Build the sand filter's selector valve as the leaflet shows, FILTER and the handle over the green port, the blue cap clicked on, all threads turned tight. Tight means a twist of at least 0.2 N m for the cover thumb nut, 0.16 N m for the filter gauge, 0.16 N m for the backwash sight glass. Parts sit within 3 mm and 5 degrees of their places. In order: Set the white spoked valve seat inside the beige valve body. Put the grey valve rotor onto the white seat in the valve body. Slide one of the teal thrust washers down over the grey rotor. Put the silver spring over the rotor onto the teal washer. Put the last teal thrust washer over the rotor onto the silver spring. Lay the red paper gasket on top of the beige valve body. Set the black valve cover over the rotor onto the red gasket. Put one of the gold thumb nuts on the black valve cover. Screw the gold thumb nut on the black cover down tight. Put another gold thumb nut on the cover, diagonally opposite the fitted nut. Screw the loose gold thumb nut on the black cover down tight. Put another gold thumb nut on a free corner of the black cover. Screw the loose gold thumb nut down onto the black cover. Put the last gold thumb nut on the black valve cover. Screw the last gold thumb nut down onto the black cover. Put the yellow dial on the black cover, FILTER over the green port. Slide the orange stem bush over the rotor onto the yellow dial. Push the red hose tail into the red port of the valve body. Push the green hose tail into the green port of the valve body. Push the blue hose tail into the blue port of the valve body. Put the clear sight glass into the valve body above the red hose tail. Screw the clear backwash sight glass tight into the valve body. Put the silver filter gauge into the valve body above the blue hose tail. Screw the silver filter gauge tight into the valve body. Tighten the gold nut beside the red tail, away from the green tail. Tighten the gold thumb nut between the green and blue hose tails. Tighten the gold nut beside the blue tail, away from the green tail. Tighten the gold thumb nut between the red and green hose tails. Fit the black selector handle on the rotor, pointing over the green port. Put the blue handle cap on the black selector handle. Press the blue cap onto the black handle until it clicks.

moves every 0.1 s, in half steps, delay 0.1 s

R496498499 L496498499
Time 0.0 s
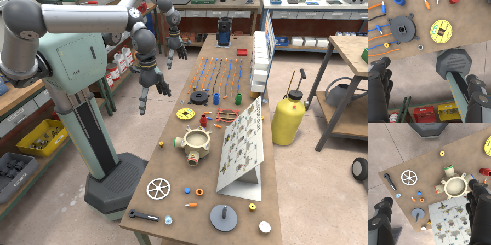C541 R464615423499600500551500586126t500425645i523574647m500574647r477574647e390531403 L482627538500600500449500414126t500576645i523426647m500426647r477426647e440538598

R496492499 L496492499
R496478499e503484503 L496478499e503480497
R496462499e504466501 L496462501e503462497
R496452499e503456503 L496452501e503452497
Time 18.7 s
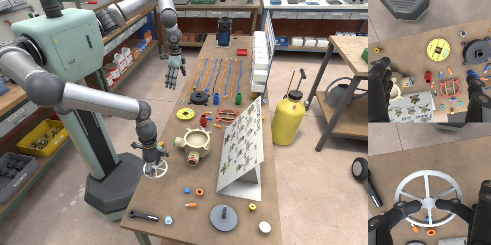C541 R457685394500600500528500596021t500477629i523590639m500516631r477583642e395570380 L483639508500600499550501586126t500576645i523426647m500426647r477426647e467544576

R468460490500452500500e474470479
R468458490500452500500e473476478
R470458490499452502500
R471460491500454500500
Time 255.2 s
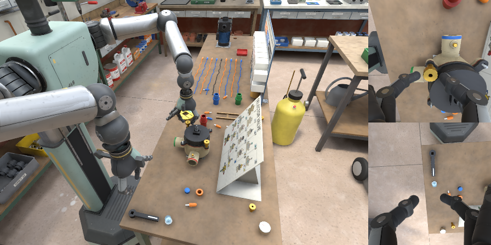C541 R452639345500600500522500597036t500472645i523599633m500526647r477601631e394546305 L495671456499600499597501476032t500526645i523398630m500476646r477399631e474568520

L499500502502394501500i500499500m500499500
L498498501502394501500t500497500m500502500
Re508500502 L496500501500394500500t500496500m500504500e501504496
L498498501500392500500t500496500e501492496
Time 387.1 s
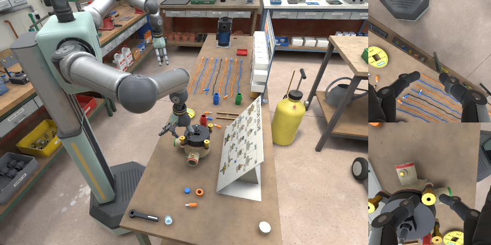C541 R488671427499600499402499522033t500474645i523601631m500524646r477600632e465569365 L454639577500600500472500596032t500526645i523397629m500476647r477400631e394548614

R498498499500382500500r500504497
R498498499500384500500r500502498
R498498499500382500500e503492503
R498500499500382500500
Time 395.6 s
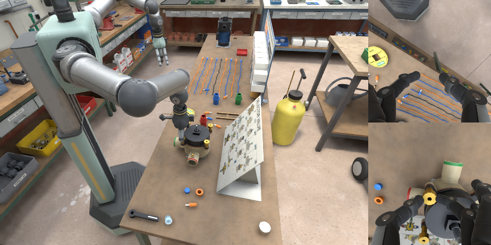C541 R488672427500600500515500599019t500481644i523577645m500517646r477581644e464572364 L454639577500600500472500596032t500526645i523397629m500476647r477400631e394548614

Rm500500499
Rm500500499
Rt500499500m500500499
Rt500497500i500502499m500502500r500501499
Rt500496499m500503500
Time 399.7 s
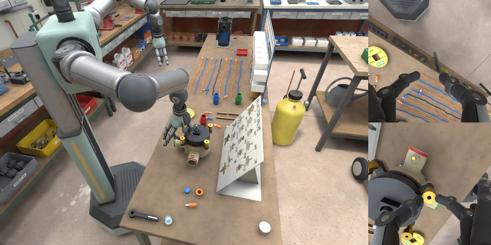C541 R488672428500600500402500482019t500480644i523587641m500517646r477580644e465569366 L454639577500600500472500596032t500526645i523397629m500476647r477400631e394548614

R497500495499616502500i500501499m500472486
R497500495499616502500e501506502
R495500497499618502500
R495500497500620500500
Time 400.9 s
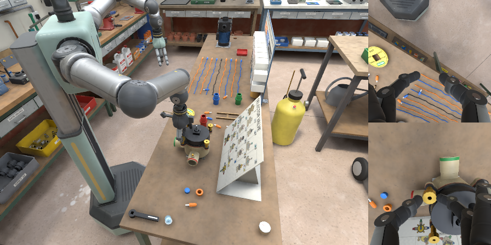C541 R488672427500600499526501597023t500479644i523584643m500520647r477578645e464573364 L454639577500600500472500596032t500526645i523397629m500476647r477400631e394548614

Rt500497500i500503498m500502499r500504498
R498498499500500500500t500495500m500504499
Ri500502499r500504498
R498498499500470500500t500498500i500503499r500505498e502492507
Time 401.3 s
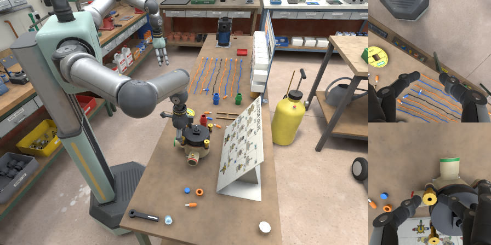C541 R488672427499600499525501597029t500476644i523586642m500522646r477581644e465573365 L454639577500600500472500596032t500526645i523397629m500476647r477400631e394548614

R498500499500422500500i500509494m500501500r500512493
R498498499500392500500i500511492m500501501r500513492
R498498499500384500500i500508494r500513490e505492505
R498498499500382500500t500500501i500505496r500511491
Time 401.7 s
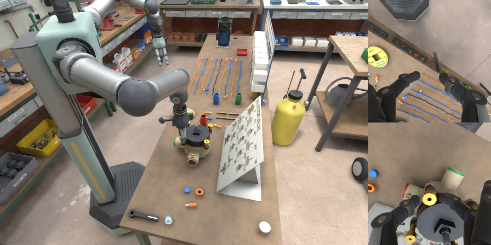C541 R488672427499600499467500595032t500474644i523595636m500524646r477593637e465572365 L454639577500600500472500596032t500526645i523397629m500476647r477400631e394548614

R498500499500382500500i500505496r500507494
R498498499500382500500i500506495r500505496e505490505
R498494499501382498500r500503498
R498492499501380498500
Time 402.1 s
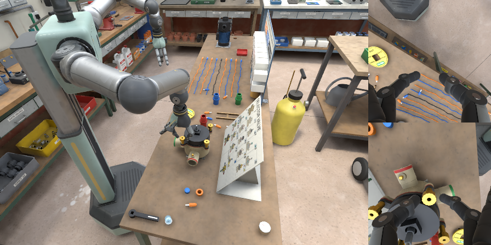C541 R488672427499600499406499535033t500474645i523601631m500525647r477602630e465570365 L454639577500600500472500596032t500526645i523397629m500476647r477400631e394548614

R498496499500382500500
R498498499500382500500e505488505
R498498499500382500500
R498498499500382500500r500501499
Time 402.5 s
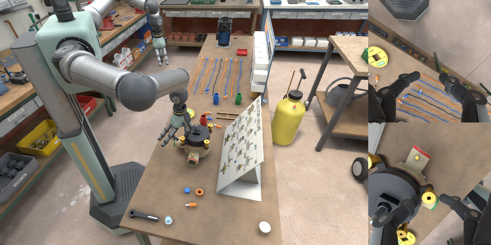C541 R488671427499600499414499450033t500474645i523602630m500525647r477602630e465568366 L454639577500600500472500596032t500526645i523397629m500476647r477400631e394548614

R499500498500384500500e504492507
R498502499500382500500
R498502499500382500500t500501500
R498502499500382500500t500505500m500496500e505492505
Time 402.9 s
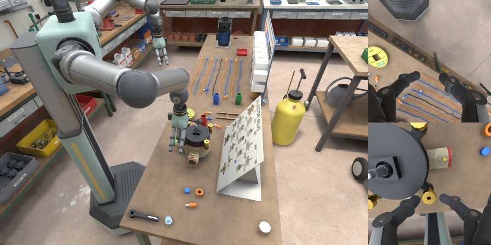C541 R488672427499600499484499401033t500474645i523602630m500525647r477601630e466566366 L454639577500600500472500596032t500526645i523397629m500476647r477400631e394548614

R498500499500384500500t500506500m500495500
R498500499500384500500m500495500
R498500499502382501500t500501500m500498500e503488505
R498498499502412501500t500506498i500499501m500492498r500500499
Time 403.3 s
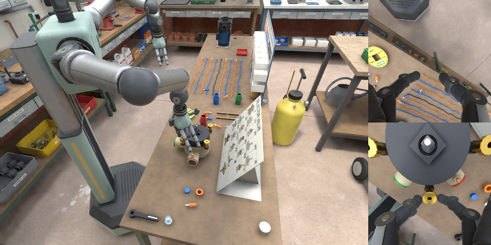C541 R488672427499600499565500424025t500478645i523602630m500521647r477601630e466565367 L454639577500600500472500596032t500526645i523397629m500476647r477400631e394548614

R498498499501458498500t500514494i500497503m500480492r500498502
R498498499501520498500t500521491i500493505m500471486r500495504
R498498499500576500500t500519492i500492506r500494505
R498498499500608500500t500519492i500494505r500493505
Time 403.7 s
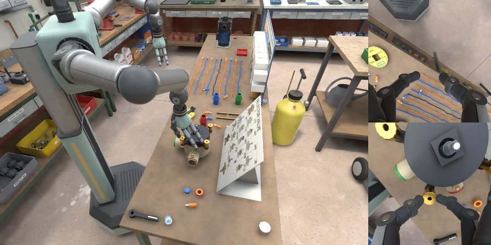C541 R488672427499600499574500433019t500481644i523597633m500518646r477597634e466564367 L454639577500600500472500596032t500526645i523397629m500476647r477400631e394548614

R499498498500616500500i500493505r500494505e501504502
R499498498500618500500i500493504r500495504
R499498498500614500500i500493504m500474488r500494504
R499498498500616500500t500518493i500493504r500497502
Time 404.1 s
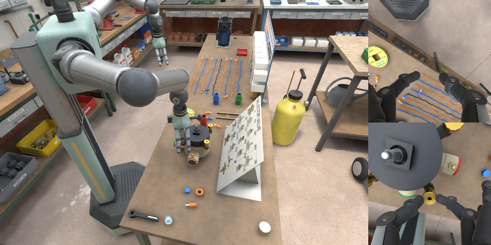C541 R488672427499600500499500400019t500481644i523589639m500518646r477591639e466565367 L454639577500600500472500596032t500526645i523397629m500476647r477400631e394548614

R499498498500618500500i500493504
R497498497498618499500i500493504e503502503
R497498497498616499500i500494503
R499498498499616502500t500518493i500495502m500476489
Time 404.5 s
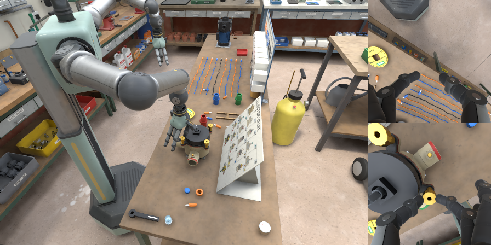C541 R488672427500600499423499436019t500481644i523582643m500517646r477586642e465568366 L454639577500600500472500596032t500526645i523397629m500476647r477400631e394548614

R497498497500618500500
R497498497500618500500t500516494m500477490e500506500
R497498497500616500500m500478490
R496498499499616502500t500515494m500479491
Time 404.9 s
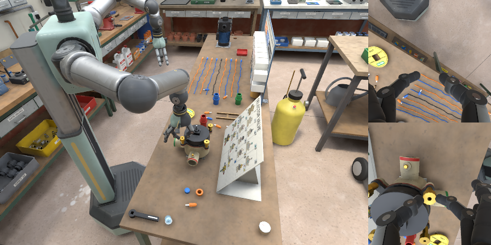C541 R488672428500600500402500518019t500481644i523578645m500518646r477586642e465569365 L454639577500600500472500596032t500526645i523397629m500476647r477400631e394548614

R496498499499616502500e503504503
R496498499500616500500
R496498499500616500500t500514495
R496498499500614500500m500480492
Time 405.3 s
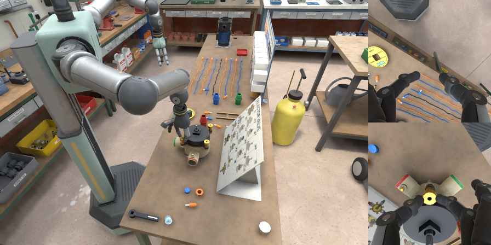C541 R488672427500600499450501587019t500481644i523577645m500518646r477586642e465571365 L454639577500600500472500596032t500526645i523397629m500476647r477400631e394548614

R496498499500616500500t500513495m500481492r500503498e502504501
R496496499500588500500t500506498m500491497r500501499
R496496499500540500500t500499500m500499500r500501500
Rm500500499
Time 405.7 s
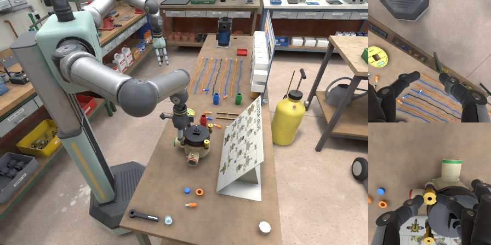C541 R488672427499600499518501598020t500481644i523577645m500519646r477585643e465572365 L454639577500600500472500596032t500526645i523397629m500476647r477400631e394548614

Rt500499500m500500499r500501499
Rt500499500m500500499
Rt500498500i500502499m500501500
Rt500495500m500503500r500502499
Rt500495500m500504500
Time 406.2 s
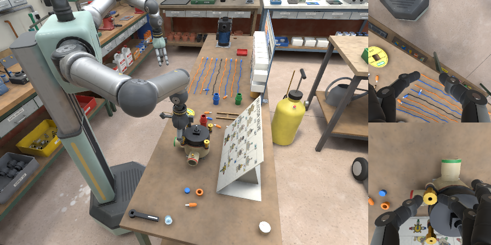C541 R488672427499600499519501598024t500479645i523578645m500521646r477585642e465572365 L454639577500600500472500596032t500526645i523397629m500476647r477400631e394548614

Rt500497500i500502499m500502500r500502499
Rt500498500i500511494m500501500r500508494
Ri500514492r500509493
Ri500517489m500501500r500512491
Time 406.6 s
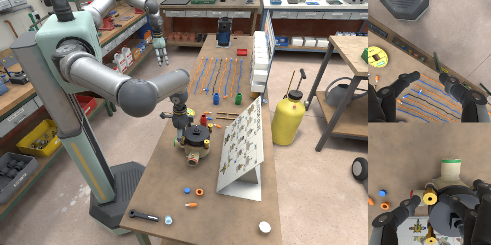C541 R488672427499600499519501598031t500475645i523581643m500524646r477588640e465572365 L454639577500600500472500596032t500526645i523397629m500476647r477400631e394548614

Ri500514490r500510492
Ri500510492
Ri500506495
R498498499500476500500i500503498r500503497
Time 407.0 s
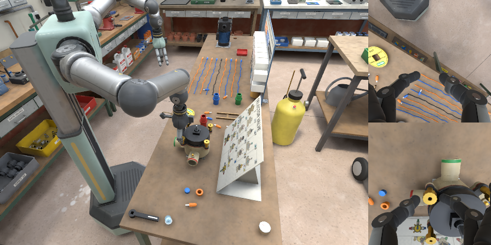C541 R488672427499600499519501598032t500474645i523599632m500524646r477600631e465572365 L454639577500600500472500596032t500526645i523397629m500476647r477400631e394548614

R498496501500438500500
R498496501500416500500i500501499
R498498499500408500500e503490503
R498498499500408500500
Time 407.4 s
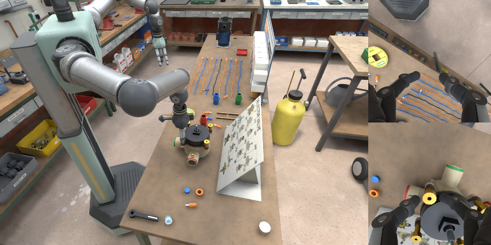C541 R488672428499600499481501598032t500474645i523602629m500525646r477600632e465572365 L454639577500600500472500596032t500526645i523397629m500476647r477400631e394548614

R498498499500408500500
R496498499500408500500
R496500499500408500500r500503497e503492503
R498502499500432500500t500501500m500499500
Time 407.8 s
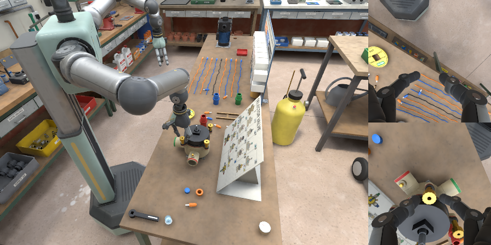C541 R488672427499600499423500564032t500474645i523602629m500525646r477600632e465571365 L454639577500600500472500596032t500526645i523397629m500476647r477400631e394548614

R500506500500468500500t500506499i500499501m500491498r500501499
R498508499500492500500t500501500i500500501m500499500r500503497
Rt500504500m500497500r500503497
Rt500499500m500498501
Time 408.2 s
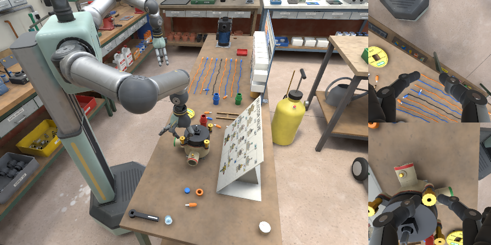C541 R488673427499600499407499537026t500477644i523602629m500520645r477599632e465570366 L454639577500600500472500596032t500526645i523397629m500476647r477400631e394548614

hold
Rt500499500m500496500
Rt500508498m500489496r500503498
Rt500520493i500497503m500473487r500500499
Rt500530486i500494505m500460475r500497503
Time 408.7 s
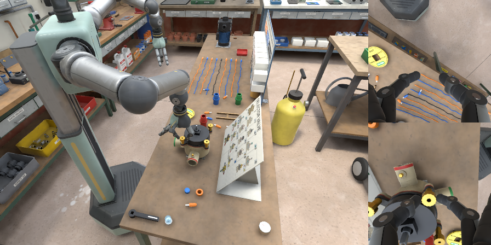C541 R488673427499600499407499537024t500477645i523602629m500519646r477599632e465570366 L454639577500600500472500596032t500526645i523397629m500476647r477400631e394548614

R498498499500512500500t500529486i500492506m500460475r500494505
R498498501500534500500t500529486i500493505m500459475r500494505
R499498502500546500500i500494505r500494505
R499498502501548498500i500493504r500494504
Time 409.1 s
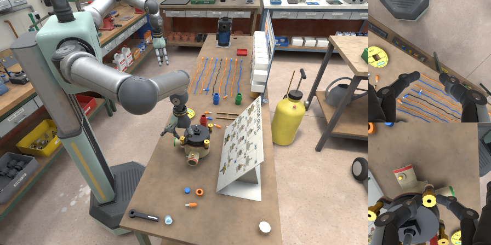C541 R488673427499600499412499547019t500480644i523595636m500517645r477596635e465571365 L454639577500600500472500596032t500526645i523397629m500476647r477400631e394548614

R499498502500536500500i500493504r500494504
R498498499500518500500i500493504
Ri500493504r500495503
Ri500493504
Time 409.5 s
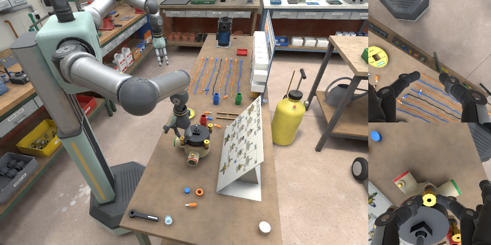C541 R488673428499600499427500568018t500481644i523587640m500516645r477589640e465571365 L454639577500600500472500596032t500526645i523397629m500476647r477400631e394548614

Ri500493504
R496498499500512500500r500497501
R496498499500532500500
R496498499500546500500r500497501e503496505 Le504502499
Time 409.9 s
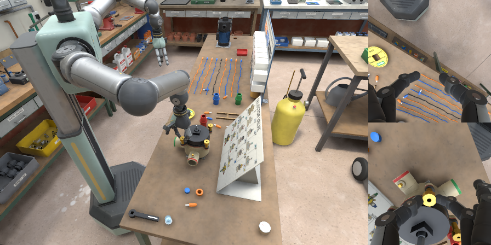C541 R488673428499600500429500570018t500481644i523580645m500516645r477585642e465571365 L454639577500600500472500596032t500526645i523397629m500476647r477400631e394548614

R496498499500550500500r500496502
R498498499500538500500r500495502
R498498499500518500500
hold
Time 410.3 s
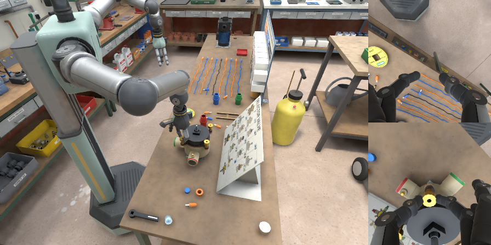C541 R488673427499600500454500589018t500481644i523579645m500516645r477580644e465571365 L454639577500600500472500596032t500526645i523397629m500476647r477400631e394548614

hold
R498498499498520499500
R498498499498540499500
R498498499500548500500
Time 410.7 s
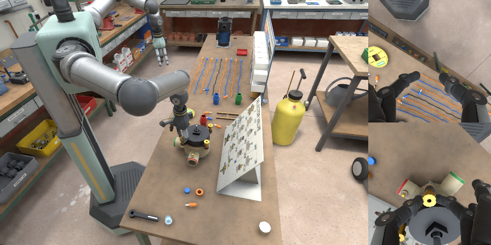C541 R488673427499600499460500592018t500481644i523579645m500516645r477578645e465571365 L454639577500600500472500596032t500526645i523397629m500476647r477400631e394548614

R498498499500544500500
R498498499500528500500
hold
hold
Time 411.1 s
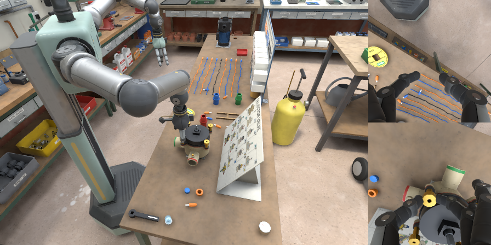C541 R488673428499600499488501599018t500481644i523579645m500516645r477578645e465572365 L454639577500600500472500596032t500526645i523397629m500476647r477400631e394548614

R498496499t500521490m500468483
R498496499501500498500t500508498m500488496
Rt500499500m500500501
R498494499500498500500m500501500
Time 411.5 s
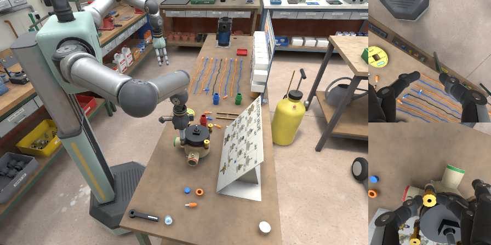C541 R488673428499600499488500599019t500480644i523579645m500517646r477578645e465572365 L454639577500600500472500596032t500526645i523397629m500476647r477400631e394548614

hold
R500496500t500500499m500500499
Rt500498499m500501499
Rt500497499m500502499
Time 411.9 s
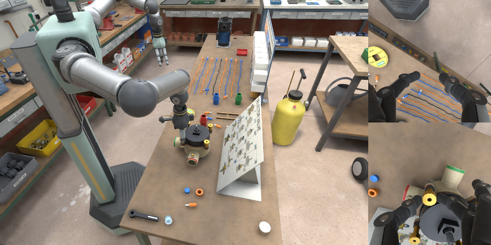C541 R488673428499600499487500599023t500478644i523579645m500519646r477578645e465572365 L454639577500600500472500596032t500526645i523397629m500476647r477400631e394548614

Rt500497500
R496498499500498500500t500499500i500502499r500502499
Rt500499501i500512493m500503501r500512494
Rt500499501i500517489r500517491
R498498499500494500500t500498501i500517489m500503501r500514492
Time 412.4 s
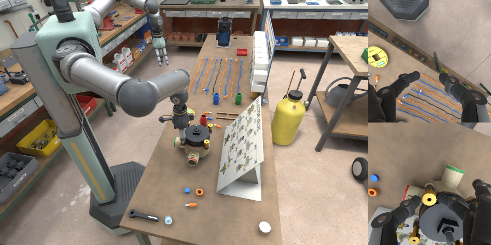C541 R488673428499600499486500599028t500476644i523581644m500521645r477580644e465572365 L454639577500600500472500596032t500526645i523397629m500476647r477400631e394548614

R498496499500462500500i500513491r500513491
R499494498501426498500i500508494r500509493e501490504
R499496498501408498500i500505496r500508494 Le503494497
R498496499500406500500i500503497
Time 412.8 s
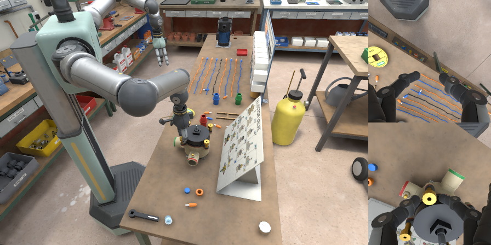C541 R488672427499600499460500591032t500474644i523599632m500524646r477598633e465571365 L454639577500600500472500596032t500526645i523397629m500476647r477400631e394548614

R498496499500406500500r500502498
R498500499500412500500t500501500m500499500
R498504499500446500500t500502499m500496499
R498510499500480500500t500509498i500497503m500486496r500499500
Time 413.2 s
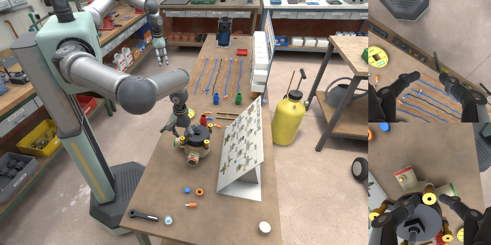C541 R488672427499600499411499545032t500474645i523602630m500524646r477600631e465570365 L454639577500600500472500596032t500526645i523397629m500476647r477400631e394548614

Rt500502501i500501500m500498501r500503498
Rt500503501m500498501
Rt500503499i500500499m500493498r500504496
Rt500516494i500497502m500475489r500500499
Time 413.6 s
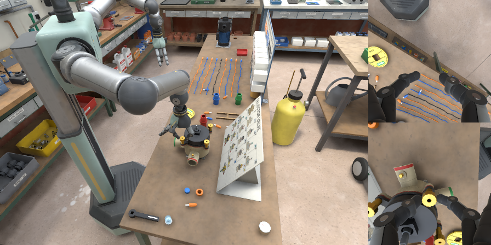C541 R488673427499600499407499537024t500478645i523602630m500520646r477599632e465571365 L454639577500600500472500596032t500526645i523397629m500476647r477400631e394548614

Rt500526487i500495504m500462477r500496503
R498498499500502500500t500527487i500494504m500461476r500495504
R498498499500520500500t500528486i500495504m500460475r500495504
R498498499500540500500i500497502m500460476r500497502
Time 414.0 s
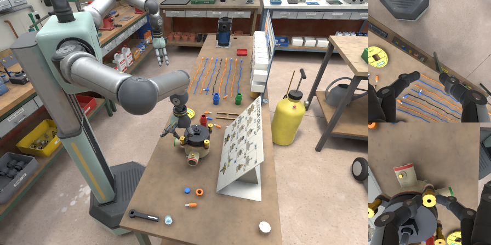C541 R488673427499600499407499538019t500480644i523594637m500517645r477594637e465571365 L454639577500600500472500596032t500526645i523397629m500476647r477400631e394548614

R498496499501548498500i500499501r500498501e503498503 Le504502499
R498496499501546498500r500498501
R499498502500530500500i500498501r500497502
Ri500499501r500495503
